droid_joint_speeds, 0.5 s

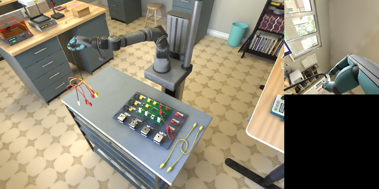R joints -33 32 -56 63 -67 32 74, 649 -166 1307, 47 -74 -48, 48 -24 85, 6, tips 12 26 104, 13 50 105, 5 38 53. Torso joints 508. Base. Camera 1007 602 1758, -51 -45 -73, -62 78 -5

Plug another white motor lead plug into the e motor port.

[0.00, 0.00, 0.00, 0.00, 0.00, 0.00, 0.00, 1.00, 0.000, 0.000, 0.000, 0.000, 0.000, 0.000, 0.000, 0.000, 0.000, 0.000, 0.000, 0.000, 0.000]
